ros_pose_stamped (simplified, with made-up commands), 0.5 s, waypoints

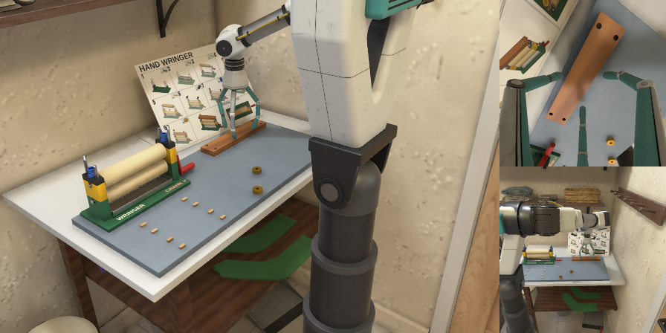R 620 -419 58, -1 0 -100, -100 0 1, 93, tips 0 -53 200, 46 27 200, -46 26 199. Base. Camera -306 624 706, 56 -67 -49, -77 -63 -3
pose: {position: {x: 0.6197, y: -0.4193, z: 0.0580}, orientation: {x: 0.709, y: -0.705, z: -0.004, w: 0.002}}
gripper: {position: 0.0933}
thumb: {thumb_x: 0.0000, thumb_y: -0.0530, thumb_z: 0.1995}
index: {index_x: 0.0461, index_y: 0.0268, index_z: 0.1998}
middle: {middle_x: -0.0459, middle_y: 0.0264, middle_z: 0.1994}
base: {forward: 0.0000, left: 0.0000, turn_left: 0.000}

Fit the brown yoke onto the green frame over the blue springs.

pose: {position: {x: 0.6196, y: -0.4199, z: 0.0342}, orientation: {x: 0.713, y: -0.701, z: 0.003, w: 0.000}}
gripper: {position: 0.0937}
thumb: {thumb_x: 0.0000, thumb_y: -0.0532, thumb_z: 0.1995}
index: {index_x: 0.0465, index_y: 0.0262, index_z: 0.1998}
middle: {middle_x: -0.0465, middle_y: 0.0262, middle_z: 0.1994}
base: {forward: 0.0000, left: 0.0001, turn_left: 0.000}
